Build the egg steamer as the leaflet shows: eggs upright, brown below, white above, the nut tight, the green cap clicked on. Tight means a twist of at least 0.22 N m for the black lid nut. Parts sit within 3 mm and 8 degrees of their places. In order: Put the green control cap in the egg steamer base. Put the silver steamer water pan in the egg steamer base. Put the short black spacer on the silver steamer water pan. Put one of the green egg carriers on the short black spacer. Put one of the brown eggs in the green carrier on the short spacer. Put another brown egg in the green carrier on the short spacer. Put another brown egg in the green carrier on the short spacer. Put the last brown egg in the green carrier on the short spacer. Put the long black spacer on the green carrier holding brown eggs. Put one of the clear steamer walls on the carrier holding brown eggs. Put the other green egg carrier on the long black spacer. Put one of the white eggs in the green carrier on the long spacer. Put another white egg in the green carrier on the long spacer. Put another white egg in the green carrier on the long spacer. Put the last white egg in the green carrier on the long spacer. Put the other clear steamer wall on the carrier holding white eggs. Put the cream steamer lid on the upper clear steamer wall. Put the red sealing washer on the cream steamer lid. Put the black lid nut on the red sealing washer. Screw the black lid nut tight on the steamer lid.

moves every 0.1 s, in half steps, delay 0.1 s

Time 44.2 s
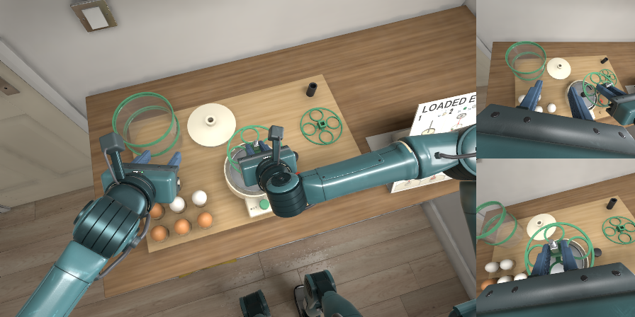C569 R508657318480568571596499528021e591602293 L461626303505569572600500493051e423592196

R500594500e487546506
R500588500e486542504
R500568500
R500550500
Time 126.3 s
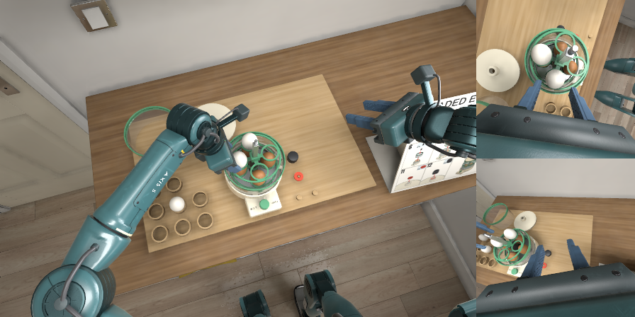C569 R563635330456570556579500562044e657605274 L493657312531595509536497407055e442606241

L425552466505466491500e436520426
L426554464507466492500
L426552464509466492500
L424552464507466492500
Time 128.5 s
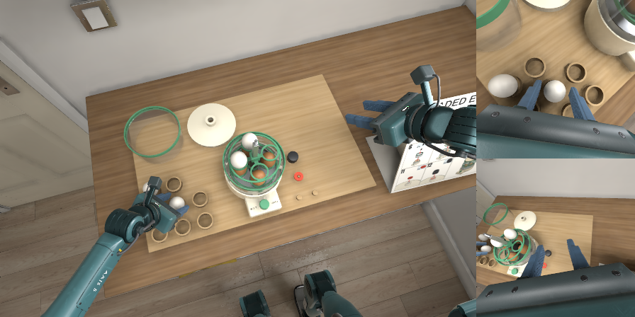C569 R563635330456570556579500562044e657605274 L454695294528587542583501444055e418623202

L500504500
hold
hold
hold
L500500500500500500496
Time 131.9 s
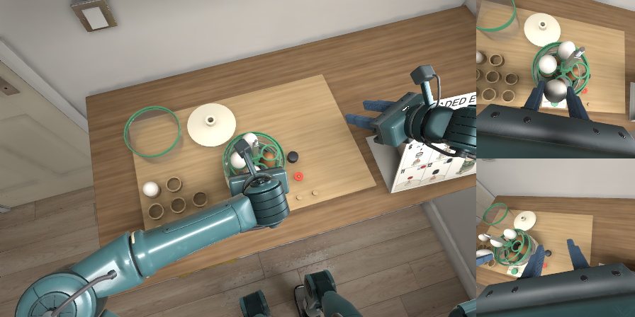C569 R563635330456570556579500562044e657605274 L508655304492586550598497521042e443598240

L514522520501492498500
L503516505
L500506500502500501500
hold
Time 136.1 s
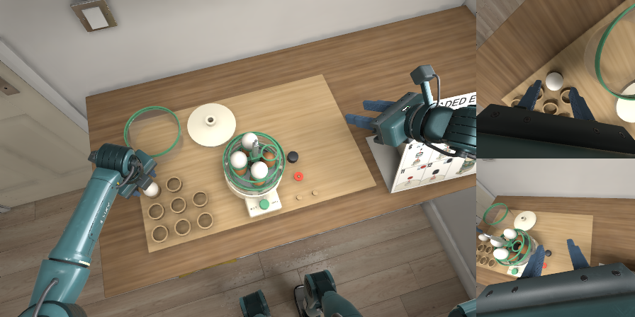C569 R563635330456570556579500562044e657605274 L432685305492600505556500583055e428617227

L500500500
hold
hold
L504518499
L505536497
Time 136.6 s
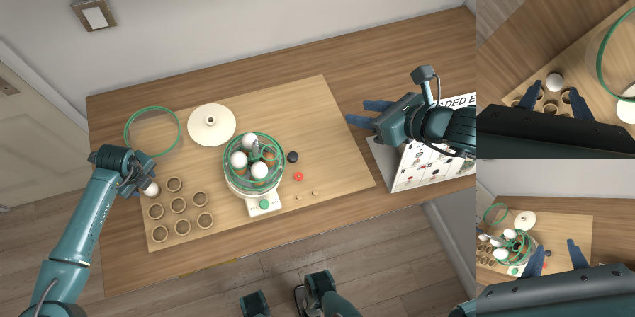C569 R563635330456570556579500562044e657605274 L432685305492600505556500583055e428617227

L503550497
L503548499
L502540501e502512507
L500526500e503504505
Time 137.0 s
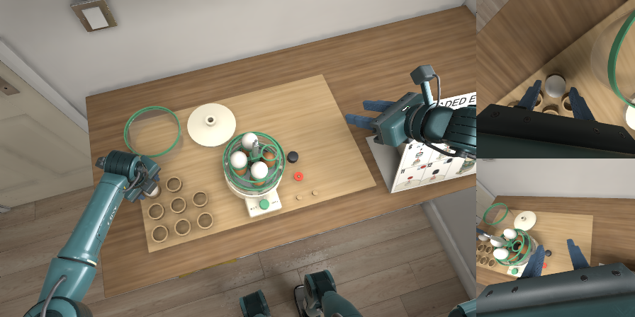C569 R563635330456570556579500562044e657605274 L433694304492600505556500583055e429621228

L499512502
hold
L500500500
hold
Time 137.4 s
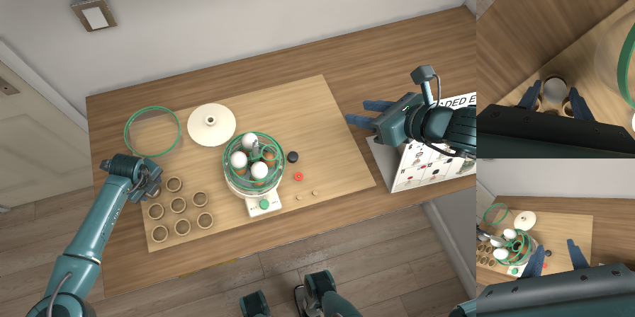C569 R563635330456570556579500562044e657605274 L433697304492600505556500583055e429622229

hold
L500500500500500500496
hold
L500500500500500500496
L500500500500500500496
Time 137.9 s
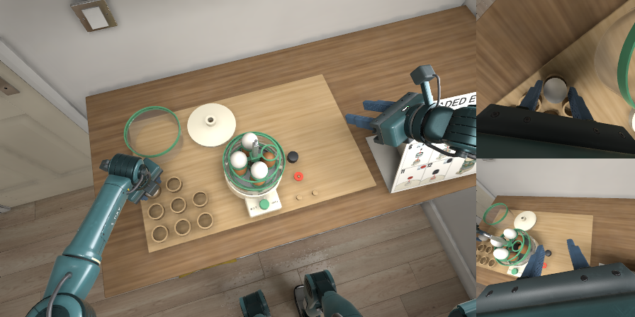C569 R563635330456570556579500562044e657605274 L433697304492600505556500583048e429622229

L500500500500500500496
L500500500500500500496
L500500500500500500496
hold
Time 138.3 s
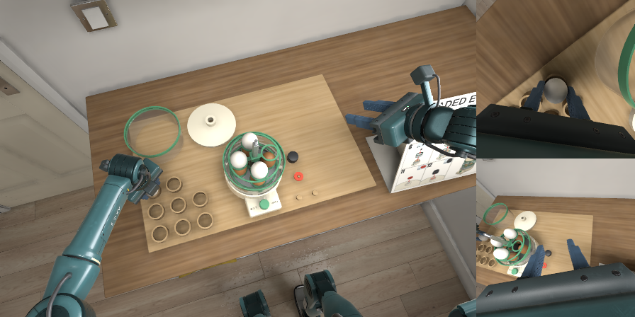C569 R563635330456570556579500562044e657605274 L433697304492600505556500583042e429622228

L502500501500500500496
L502500501500500500496
L502500501500500500505
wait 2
L502470501
L502440501
L506410502500498500500
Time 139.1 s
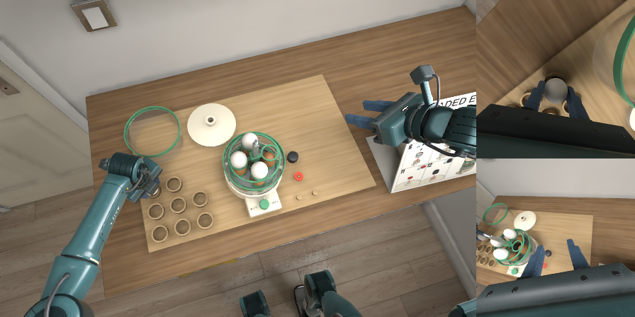C569 R563635330456570556579500562044e657605274 L433693305492600506556500583042e429621228

L520402503500494500500
L549406510500486500500
L575422515499478502500
L589432517497474501500
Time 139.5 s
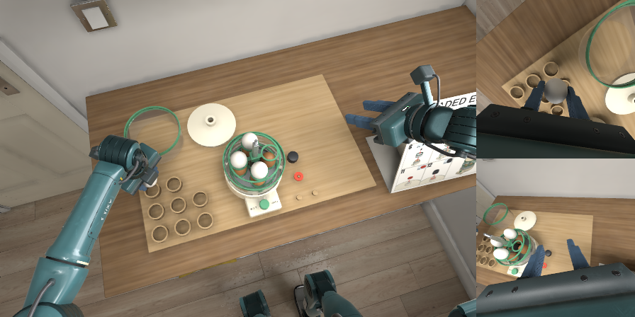C569 R563635330456570556579500562044e657605274 L440674306492600505550499587042e429613228

L594436517498472499500
L594438517500472500500e540458537
L595438517500472500500e545458536
L595436517500472500500
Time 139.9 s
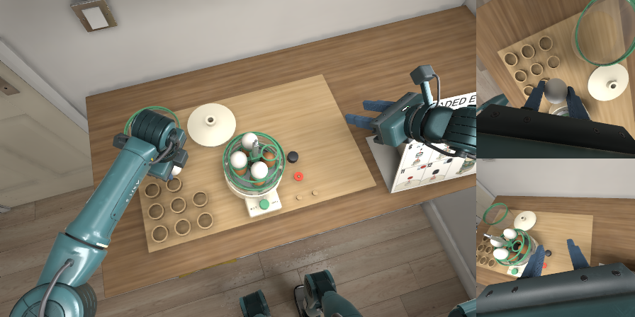C569 R563635330456570556579500562044e657605274 L459660309490599503531500595042e436606235

L595438517501472498500
L594438517501474498500
L594436517500474500500
L595436517500472500500
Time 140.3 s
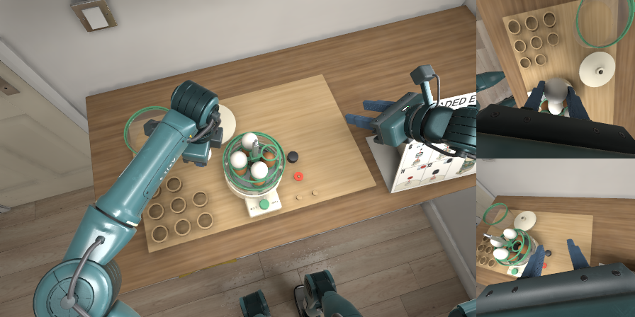C569 R563635330456570556579500562044e657605274 L480647313491600502511499599042e447598244

L595438519500472500500
L593438519500472500500
L594436517500472500500
L595436517500472500500
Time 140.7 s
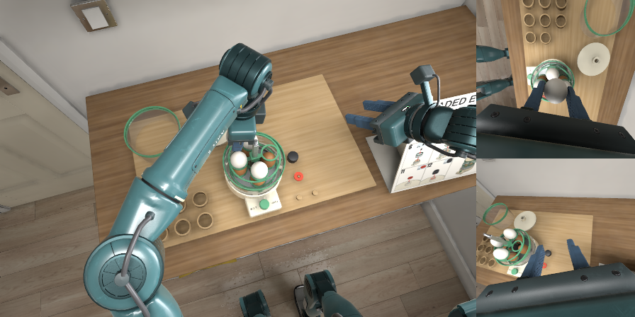C569 R563635330456570556579500562044e657605274 L500634317491600499490500600042e464592251

L591450518500474500500
L571502514500480500500
L546558509502488501500
L520598504
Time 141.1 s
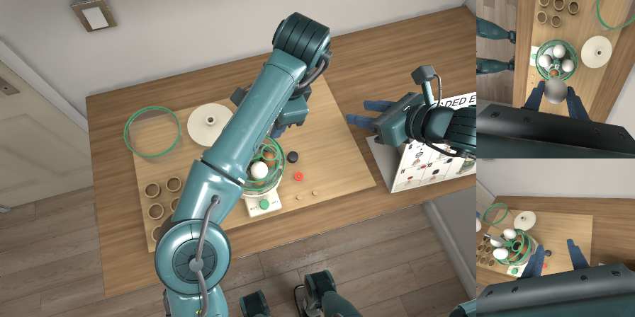C569 R563635330456570556579500562044e657605274 L517630319490600498474500596042e484589256

L506608502501498498500
L500604500
L500592500
L500568500
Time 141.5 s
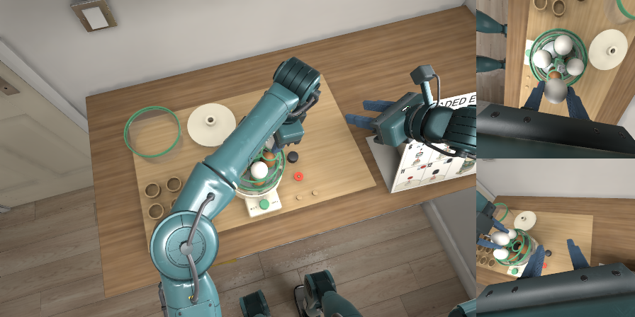C569 R563635330456570556579500562044e657605274 L518651320491600498472499596042e480598259

L500544500
L498520499
hold
hold
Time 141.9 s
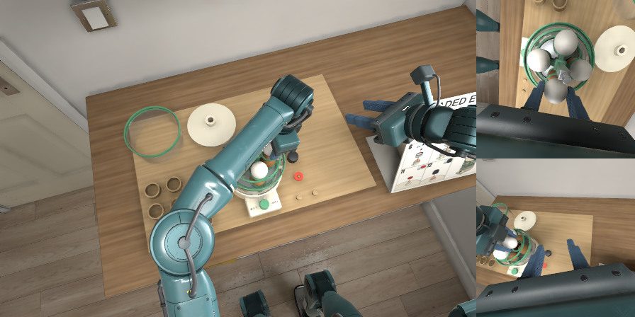C569 R563635330456570556579500562044e657605274 L518659320491600498472499596042e478603260

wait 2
L502518501
L502536501
L500538500
L500522500
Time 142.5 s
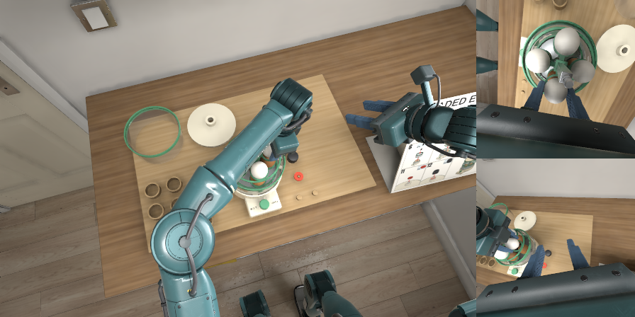C569 R563635330456570556579500562044e657605274 L518663320491600498472499596042e478605260

L500510500
hold
hold
L500502500500500500514
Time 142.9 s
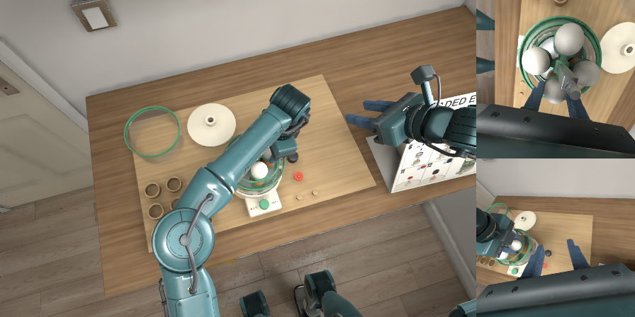C569 R563635330456570556579500562044e657605274 L519666320491600498472499596042e477606261

hold
hold
hold
hold
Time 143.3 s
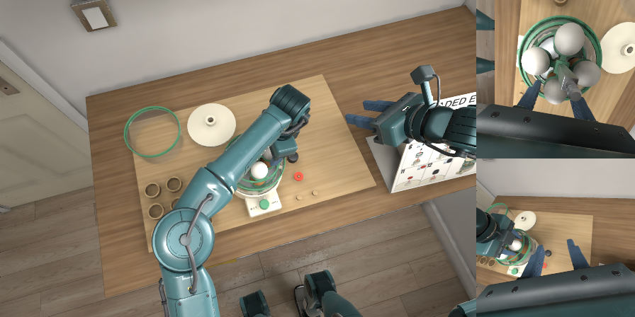C569 R563635330456570556579500562044e657605274 L519666320491600498472499596056e477606261

hold
L499470502
L499440502
L500410500
L499398497
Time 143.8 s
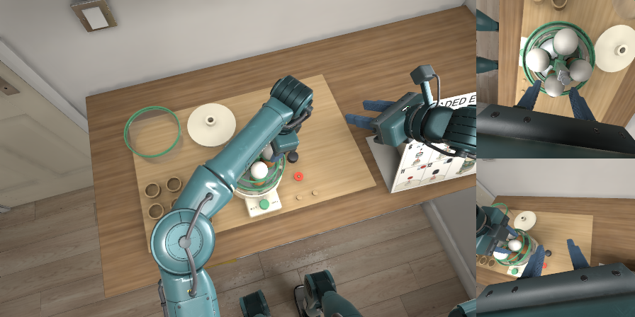C569 R563635330456570556579500562044e657605274 L518658320491600498472499596056e478603260

L482396502499506504500
L461410504498512506500
L425450509499522510500
L397490512497530516500
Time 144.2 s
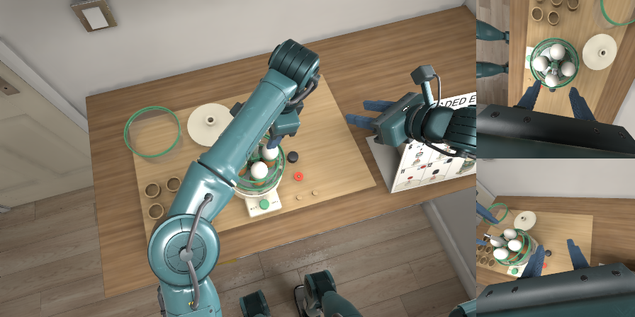C569 R563635330456570556579500562044e657605274 L513638320488599498478499598056e480594258

L383512515498534518500
L383516515498536518500
L383516515500536519500
L383516515502534518500
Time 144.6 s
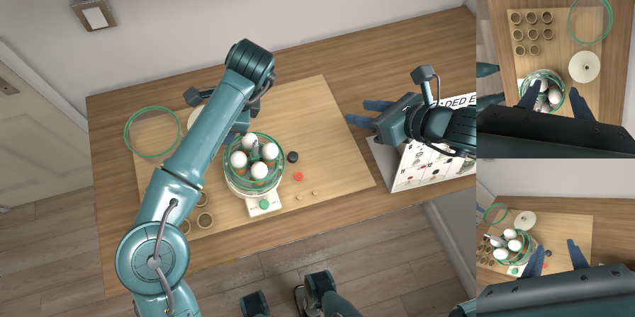C569 R563635330456570556579500562044e657605274 L489640324476597501503500600056e471594255

L384518518502534518500
L389524517504536518500
L396540515504536518500e446510473
L402554515507534517500
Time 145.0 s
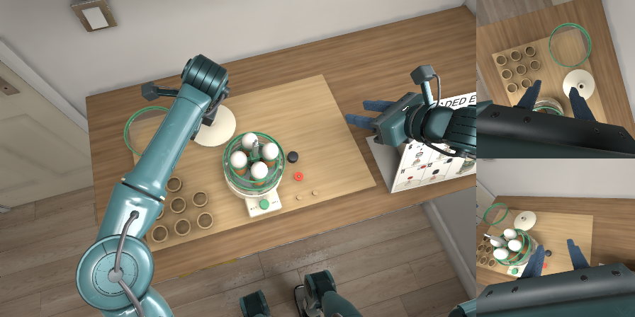C569 R563635330456570556579500562044e657605274 L465644327464593511529500596056e459596251

L406560517508534515500
L408564517508536515500
L408566517509536516500
L408564517512534515500
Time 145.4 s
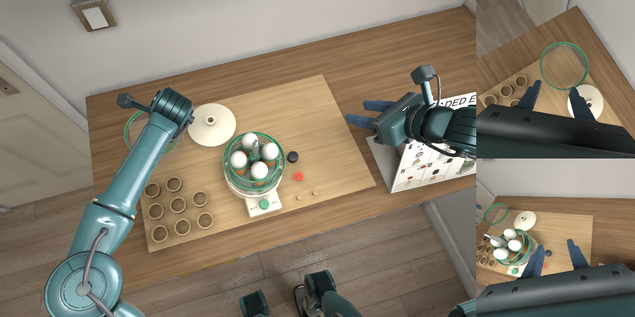C569 R563635330456570556579500562044e657605274 L444657331458587525553500585056e448601245

L408564517513534513500
L412564517513534513500
L419558515511532512500
L428550514511528510500
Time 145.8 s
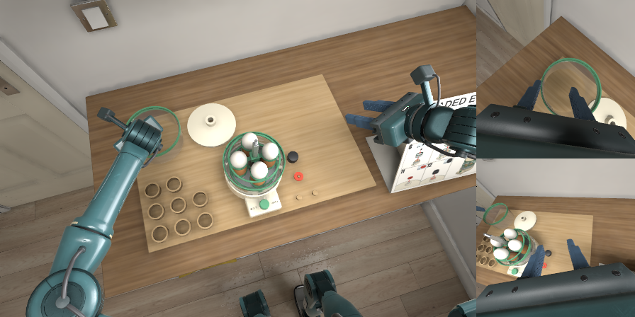C569 R563635330456570556579500562044e657605274 L425671335459580543572500569056e438609238

L447536512511520506500
L466524507507514504500
L484510503
hold
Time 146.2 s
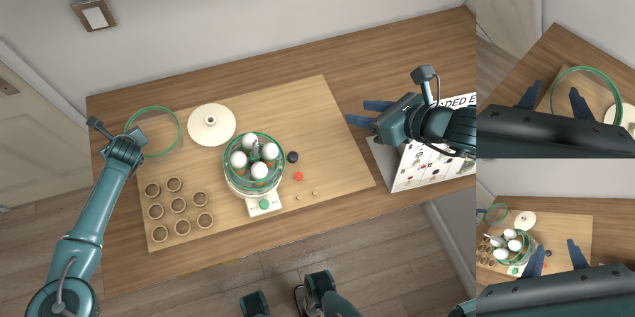C569 R563635330456570556579500562044e657605274 L415678336462576552581500559056e434615235

hold
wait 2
L505522497501500498484e501504503
L508544496e503514505
L506550496e504516508
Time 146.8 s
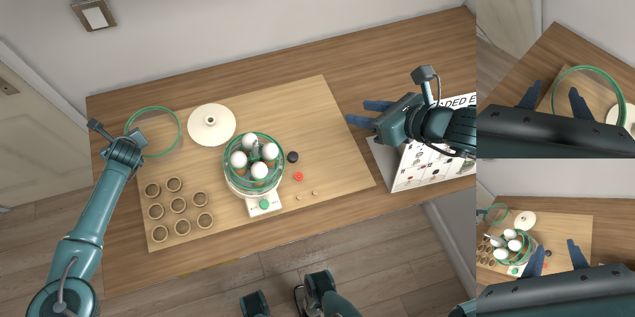C569 R563635330456570556579500562044e657605274 L416681336462576553581500559050e434616234

L501536498e504514508
L502518501
L502506501
hold
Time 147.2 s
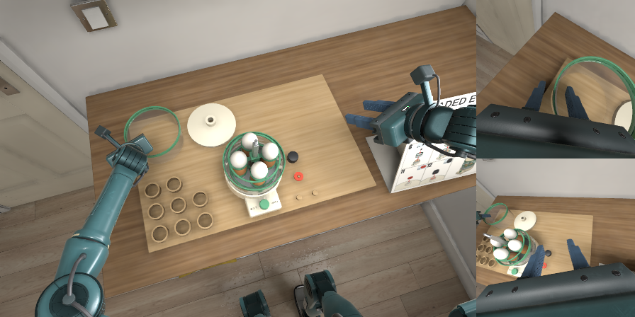C569 R563635330456570556579500562044e657605274 L416687336462576553581500559040e434619236

hold
hold
L500500500500500500460
hold
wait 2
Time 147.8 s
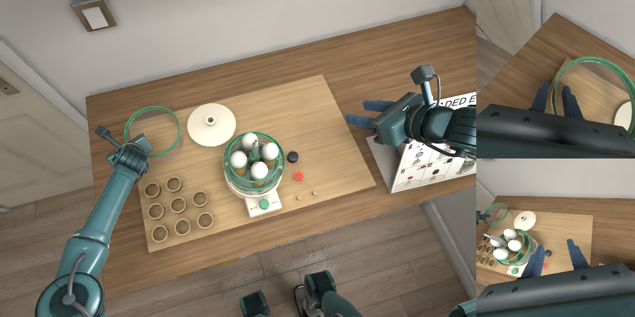C569 R563635330456570556579500562044e657605274 L416687336462576553581500559023e434619236

hold
hold
hold
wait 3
L500472500
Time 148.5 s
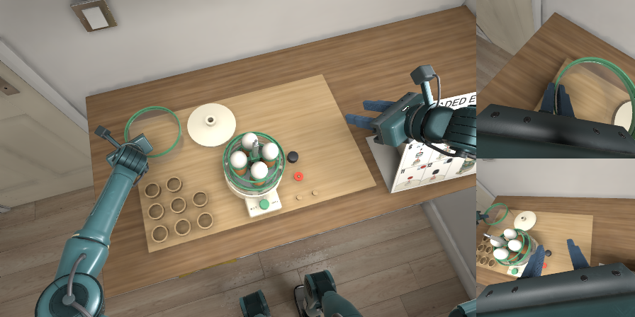C569 R563635330456570556579500562044e657605274 L416687336462576553581499559008e434619236

L500440500
L508406501500502500500
L517394499500506500500
L530388498500512500500
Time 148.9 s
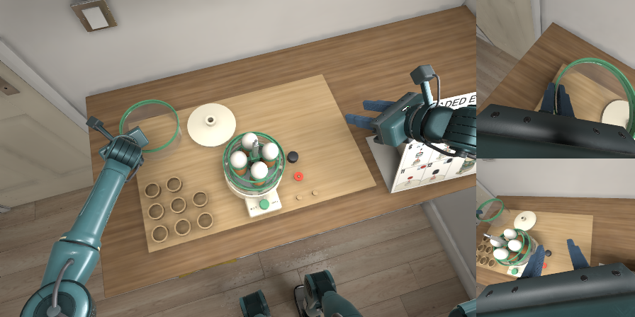C569 R563635330456570556579500562044e657605274 L417673336462576553582500558008e433614234

L544392496500516500500
L559400495500520500500e497452478
L569406496500526500500e500456481
L577410496500528500500e503460484
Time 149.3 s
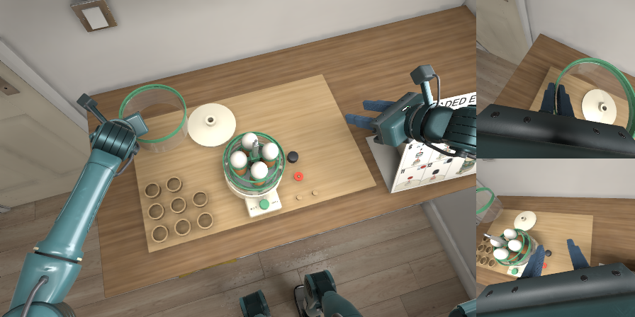C569 R563635330456570556579500562044e657605274 L429649335471576558590501544008e432602228

L580412493501528498500
L582414494501530498500
L583418492500530500500
L591426493500530500500
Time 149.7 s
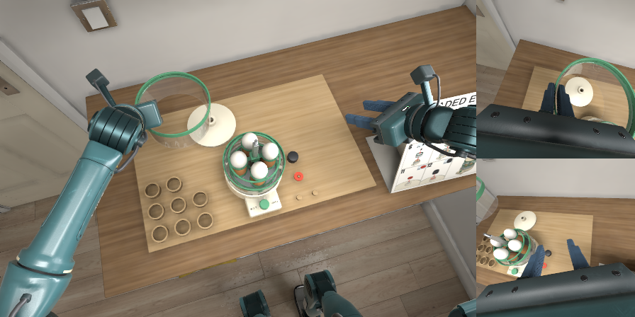C569 R563635330456570556579500562044e657605274 L444633333482576562596501526008e433596226

L598432491500530500500
L605442489501530498500
L609452490501530498500e522474510
L611466489500532500500e523478514
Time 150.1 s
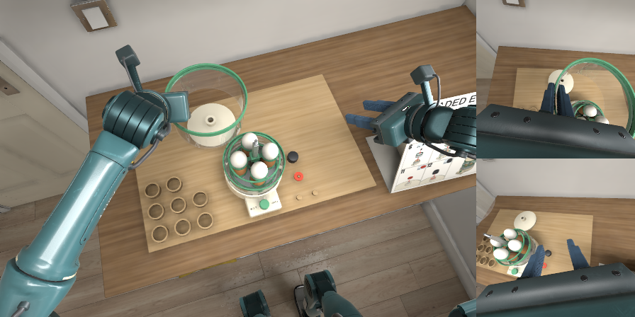C569 R563635330456570556579500562044e657605274 L465620331496576565600501505008e436591227

L611486489500534500500e520488517
L596522490501536498500
L573558491501538498500
L542590493501536498500
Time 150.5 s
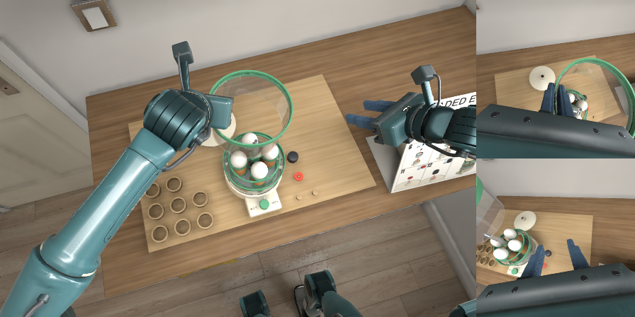C569 R563635330456570556579500562044e657605274 L487620329512576564598502480008e440588230

L520604496501532498500
L507604498500528500500
L503592499500524500500
L503568499500516500500e491530501
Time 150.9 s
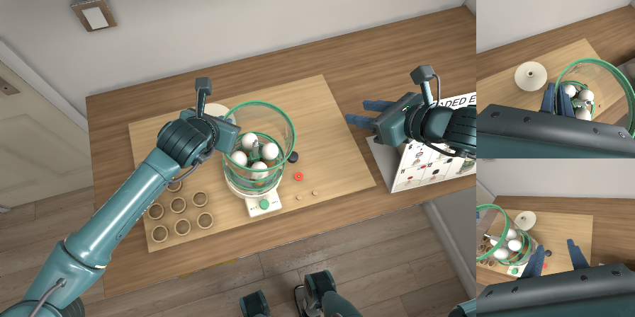C569 R563635330456570556579500562044e657605274 L491641328526576559591502458008e436600232

L501544498498510499500
L501518498
L501506498499502497500
L500500500
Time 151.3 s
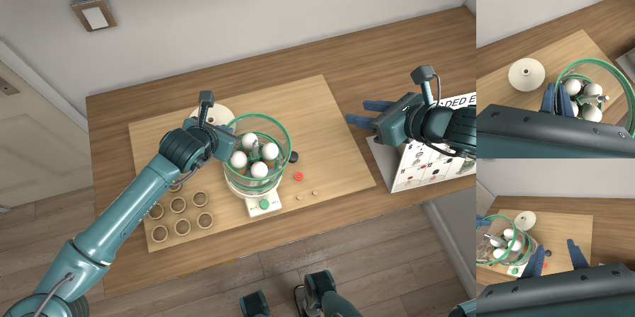C569 R563635330456570556579500562044e657605274 L492649328530577557588502452008e434604233

hold
hold
hold
L500512500502500501500
L500524500
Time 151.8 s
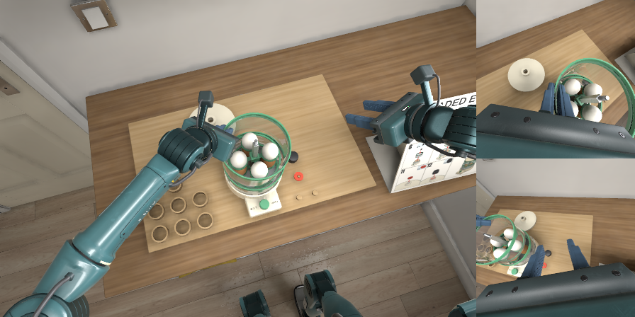C569 R563635330456570556579500562044e657605274 L492649328530576557587502452008e434605232

L501526498
L503518499501500498500
L505514497
L506510496499500497500
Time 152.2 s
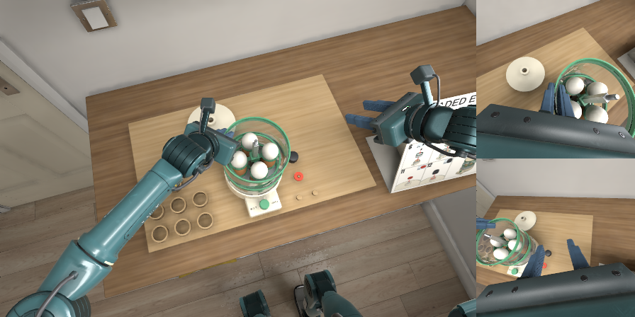C569 R563635330456570556579500562044e657605274 L492654328530576558587502451008e434607233

L503506497499500497500
L500506500497500495500
L497506501497500495500
L497506501497500495500
